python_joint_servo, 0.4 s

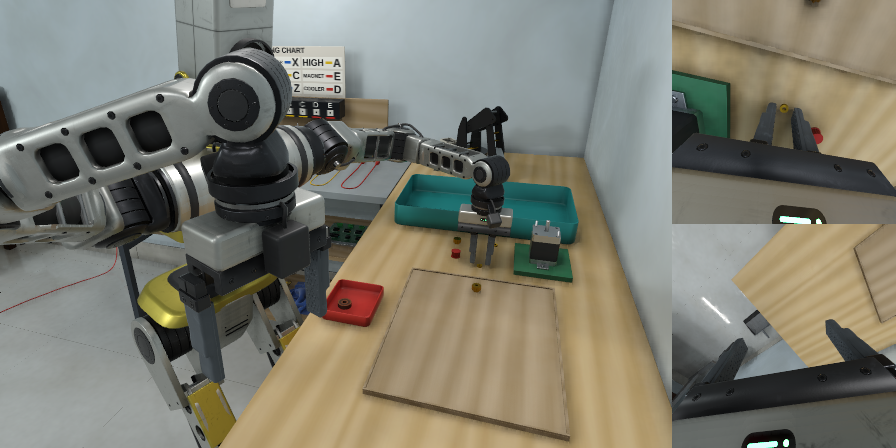R joints 125 44 -100 83 -67 107 -141, 462 -257 1099, 0 0 -100, 0 100 0, 110. L joints -33 76 30 112 78 -91 129, 315 461 822, 0 0 -100, -91 -41 0, 23. Torso joints 337. Base. Camera 758 -473 1369, -63 65 -42, 73 68 -3
right.servo_j([2.174, 0.774, -1.754, 1.441, -1.172, 1.866, -2.455])
right.gripper.move(0.110)
left.servo_j([-0.570, 1.333, 0.520, 1.948, 1.363, -1.591, 2.247])
left.gripper.move(0.023)
torso.move(0.337)
base.move(0.000, 0.000, 0.000)

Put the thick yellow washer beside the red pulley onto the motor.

left.servo_j([-0.572, 1.333, 0.493, 1.943, 1.352, -1.563, 2.245])
